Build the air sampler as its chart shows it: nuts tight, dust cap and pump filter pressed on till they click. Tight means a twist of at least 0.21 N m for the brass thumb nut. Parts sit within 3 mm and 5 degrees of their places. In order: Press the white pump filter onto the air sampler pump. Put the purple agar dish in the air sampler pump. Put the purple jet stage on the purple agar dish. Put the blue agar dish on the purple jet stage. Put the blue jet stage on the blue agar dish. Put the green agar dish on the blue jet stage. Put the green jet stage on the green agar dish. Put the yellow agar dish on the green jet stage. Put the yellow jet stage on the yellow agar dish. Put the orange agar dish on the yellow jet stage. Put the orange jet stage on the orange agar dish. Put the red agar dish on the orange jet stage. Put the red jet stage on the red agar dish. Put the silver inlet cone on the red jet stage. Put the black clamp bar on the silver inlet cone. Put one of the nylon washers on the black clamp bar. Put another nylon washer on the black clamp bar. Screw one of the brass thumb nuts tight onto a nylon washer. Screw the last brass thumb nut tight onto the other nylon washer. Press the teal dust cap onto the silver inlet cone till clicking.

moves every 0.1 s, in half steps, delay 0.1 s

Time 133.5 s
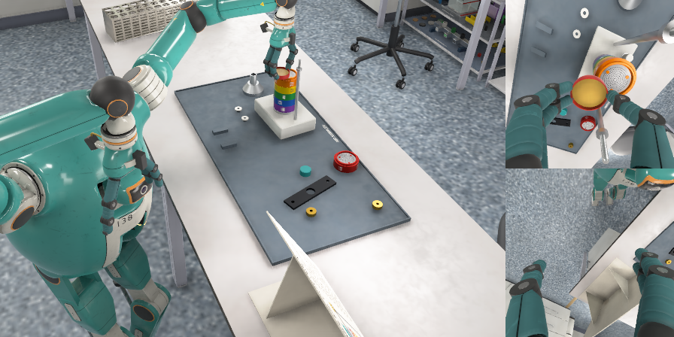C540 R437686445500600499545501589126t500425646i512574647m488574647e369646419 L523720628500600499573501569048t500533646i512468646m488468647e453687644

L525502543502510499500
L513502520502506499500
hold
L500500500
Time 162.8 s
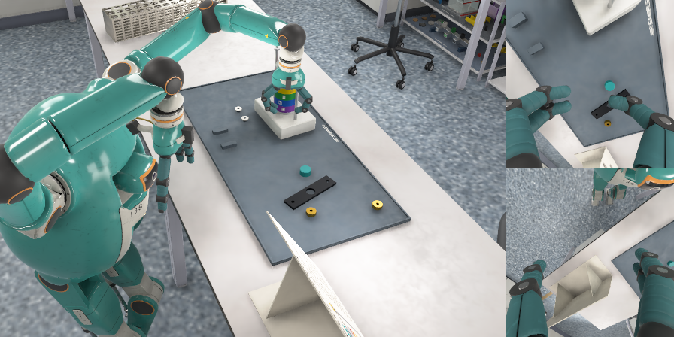C540 R456686461500600499521501598126t500425646i512574647m488574647e396646419 L523732578499600500599501484049t500534630i512468631m488468631e470682628

L526554444500536500500
L526552444499536498500
L528554443499536498500
L530554443499534498500
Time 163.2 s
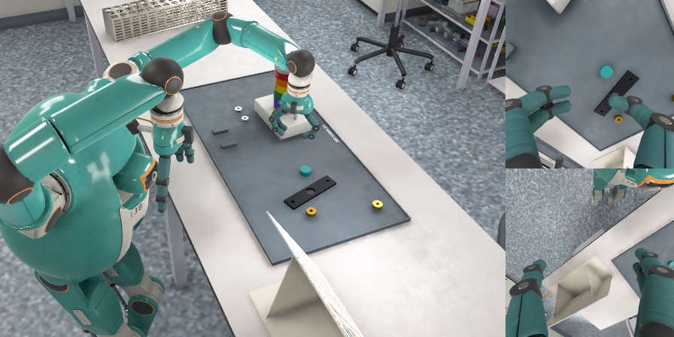C540 R456686461500600499521501598126t500425646i512574647m488574647e396646419 L529744565499600500590501457049t500534630i512468631m488468631e479687618

L530554443500534500500
L530554443499536498500
L529554444499536498500
L526550448499532498500
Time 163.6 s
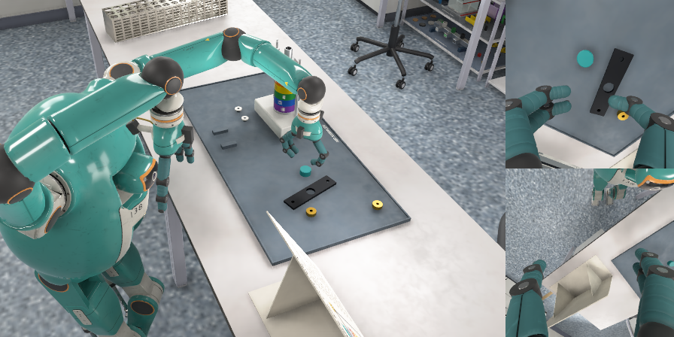C540 R456686461500600499521501598126t500425646i512574647m488574647e396646419 L536756552500600500575501434049t500534630i512468631m488468631e486694606

L521538461499524498500
L515524474499516498500
L506512487500508500500
L502504496
